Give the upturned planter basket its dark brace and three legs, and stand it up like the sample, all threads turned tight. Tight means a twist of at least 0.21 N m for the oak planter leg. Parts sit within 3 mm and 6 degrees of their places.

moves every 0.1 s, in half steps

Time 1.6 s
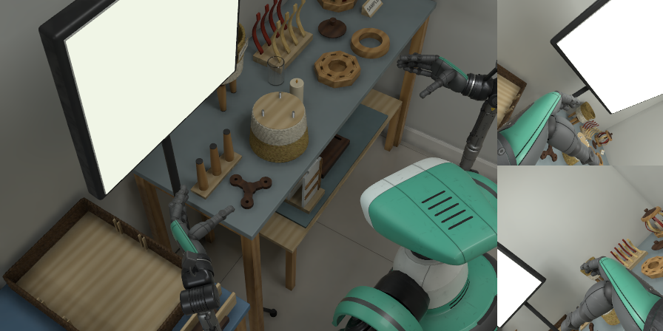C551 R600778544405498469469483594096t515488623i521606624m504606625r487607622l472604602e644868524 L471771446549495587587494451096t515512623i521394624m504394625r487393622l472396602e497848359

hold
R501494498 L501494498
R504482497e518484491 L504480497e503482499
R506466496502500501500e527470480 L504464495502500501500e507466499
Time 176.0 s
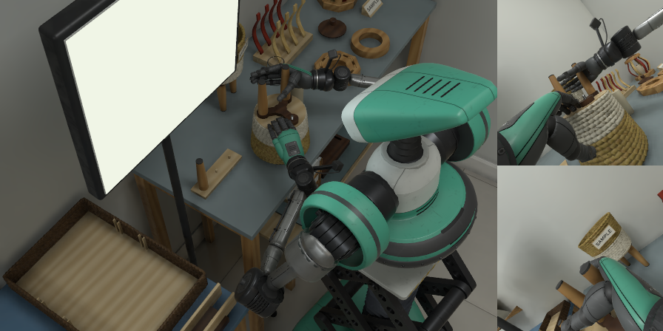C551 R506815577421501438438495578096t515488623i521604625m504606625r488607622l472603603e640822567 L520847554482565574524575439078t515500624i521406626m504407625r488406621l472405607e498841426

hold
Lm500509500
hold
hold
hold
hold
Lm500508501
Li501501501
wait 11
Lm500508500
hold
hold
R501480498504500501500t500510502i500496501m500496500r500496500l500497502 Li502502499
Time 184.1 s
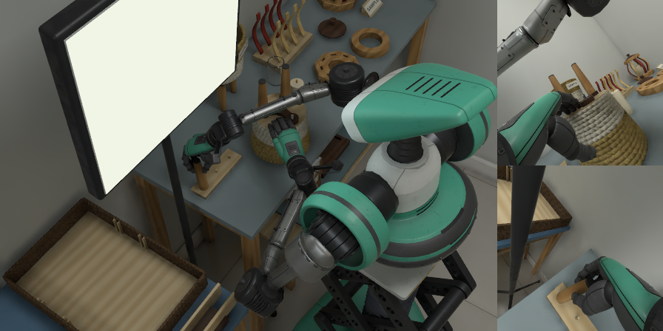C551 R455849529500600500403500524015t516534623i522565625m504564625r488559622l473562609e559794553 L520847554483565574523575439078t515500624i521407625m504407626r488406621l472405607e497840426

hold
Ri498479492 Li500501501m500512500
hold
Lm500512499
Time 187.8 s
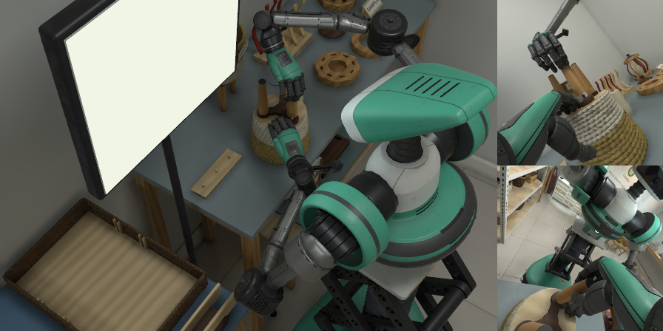C551 R523811565503600496556495417015t516534624i521565625m504564625r488558622l473561609e586769575 L520847554483566574523575438078t515500624i521407625m504407625r488406621l472405607e497840426

Lm500512500
Li501501501
hold
hold
R499504502
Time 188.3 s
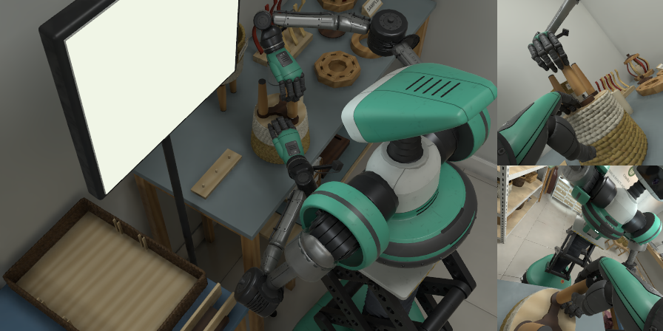C551 R523811565503600496556495417015t516534624i521565625m504564625r488558622l473561609e586769575 L520847554483565574523575438078t515500624i521407626m504406625r488406621l472405607e497840426

R499508502
R499510502 Li500501500
R500508500
R500508500
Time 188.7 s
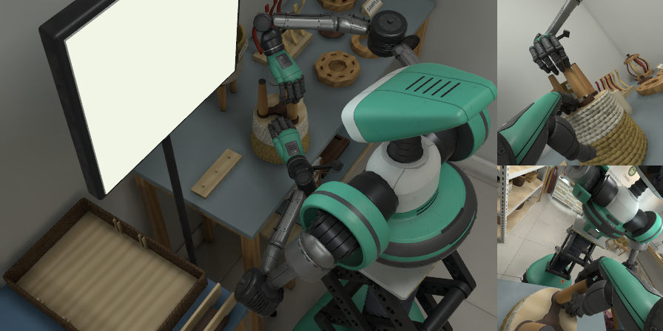C551 R523813565503600496556495417015t516534624i521565625m504564625r488558622l473561609e586770575 L520847554483565574523575438078t515500624i521406626m504406625r488406621l472405607e497840426

R500508500 Li500501499
R499506502
hold
hold
R500502500502508501500
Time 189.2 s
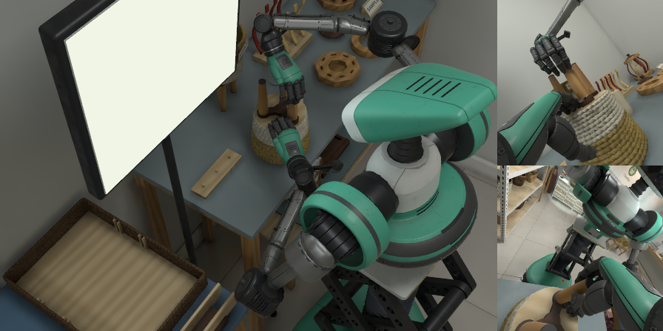C551 R523814565503600496556495417015t516534624i521564625m504564625r488558622l473561609e586770575 L520847554483565574523575438078t515500624i521407625m504407625r488406621l472405607e498840426

R502502501504516501500
R502502501506526502500 Li501501501
R502502501506538502500
R502504501503568503500e560496522
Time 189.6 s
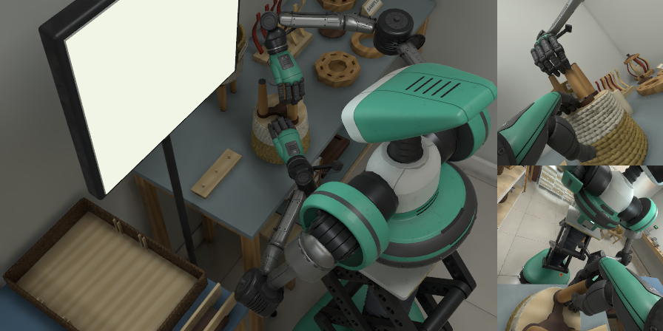C551 R523814565501600499543499410015t515533624i521564625m504564625r488558622l473561609e591770578 L520847554483565574523575438078t515500624i521407625m504406625r488406621l472405607e498840426

R500504500502596501500
R500502500500610500500e601494523
R500502500500612500500
R499502502501614498500
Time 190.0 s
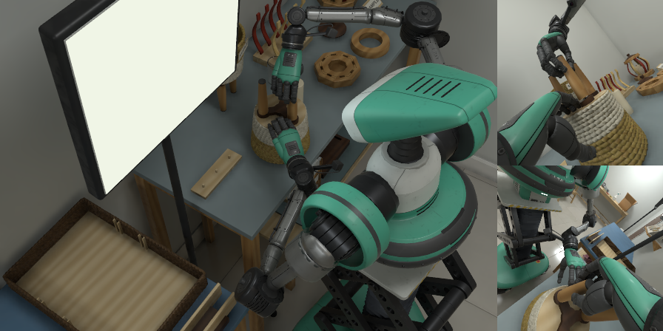C551 R524814565500600500474500403015t515533624i521564625m504563625r488558622l473561609e611769582 L520847554483565574523575439078t515500624i521407626m504406625r488406621l472405607e497841426

R497502500501612498500e593488498
R497502500500606500500
R496502502502600501500e561468486
R496502502500596500500
